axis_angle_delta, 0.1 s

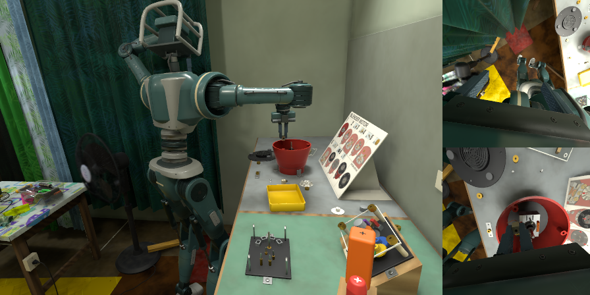R 445 -263 175, 0 0 -100, 70 -71 0, 14. L 246 251 523, 0 0 -100, 0 -100 0, 110. Base. Camera -626 -987 541, 63 71 -30, 73 -68 -8

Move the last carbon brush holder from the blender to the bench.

right position: -2.4 5.0 -0.2; rotation: 0.00 0.00 1.00 12.5; gripper: 1.1
left position: 0.0 0.0 0.0
base: 0.0 0.0 0.0
